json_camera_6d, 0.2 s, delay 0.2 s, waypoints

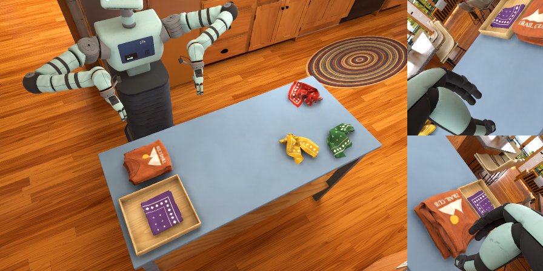R -389 -96 1286, -3 56 82, 60 67 -44, 35, tips 13 16 104, 18 63 105, 3 63 106. L -31 -236 1398, -4 57 82, -28 -80 54, 35, tips 13 -15 105, 18 -63 105, 3 -63 105. Base. Camera 2098, 3 -57 -82
{"right": {"position": [-0.389, -0.096, 1.286], "rotation": [0.801, -0.480, 0.358, 0.598, 0.672, -0.437], "gripper": 0.035, "thumb": [0.013, 0.016, 0.104], "index": [0.018, 0.063, 0.105], "middle": [0.003, 0.063, 0.106]}, "left": {"position": [-0.031, -0.236, 1.398], "rotation": [-0.960, 0.211, -0.186, -0.279, -0.797, 0.536], "gripper": 0.035, "thumb": [0.013, -0.015, 0.105], "index": [0.018, -0.063, 0.105], "middle": [0.003, -0.063, 0.105]}, "base": [0.000, 0.000, 0.000]}

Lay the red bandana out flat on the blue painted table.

{"right": {"position": [-0.388, -0.096, 1.286], "rotation": [0.801, -0.479, 0.359, 0.598, 0.672, -0.437], "gripper": 0.035, "thumb": [0.013, 0.016, 0.104], "index": [0.018, 0.062, 0.105], "middle": [0.003, 0.062, 0.105]}, "left": {"position": [-0.030, -0.236, 1.398], "rotation": [-0.960, 0.210, -0.187, -0.279, -0.797, 0.536], "gripper": 0.035, "thumb": [0.013, -0.015, 0.104], "index": [0.018, -0.063, 0.105], "middle": [0.004, -0.063, 0.105]}, "base": [0.017, 0.127, 0.001]}
